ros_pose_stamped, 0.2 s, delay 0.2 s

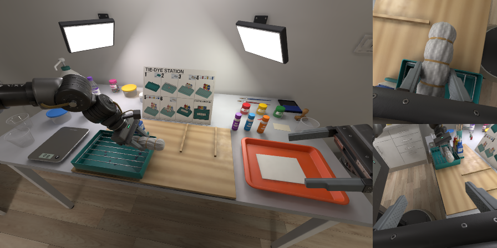R 355 -220 301, 13 90 -42, 99 -13 3, 110. L 517 226 116, 16 -46 -87, -98 6 -21, 47. Camera 134 9 560, 76 8 -65, 11 -99 0
right_pose: {position: {x: 0.3545, y: -0.2196, z: 0.3009}, orientation: {x: -0.627, y: -0.563, z: -0.414, w: 0.344}}
right_gripper: {position: 0.1100}
left_pose: {position: {x: 0.5169, y: 0.2256, z: 0.1161}, orientation: {x: 0.643, y: -0.723, z: 0.233, w: 0.097}}
left_gripper: {position: 0.0467}

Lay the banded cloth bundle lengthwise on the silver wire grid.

right_pose: {position: {x: 0.3548, y: -0.2195, z: 0.3009}, orientation: {x: -0.628, y: -0.563, z: -0.414, w: 0.344}}
left_pose: {position: {x: 0.5181, y: 0.2728, z: 0.1137}, orientation: {x: 0.644, y: -0.723, z: 0.231, w: 0.097}}
left_gripper: {position: 0.0253}
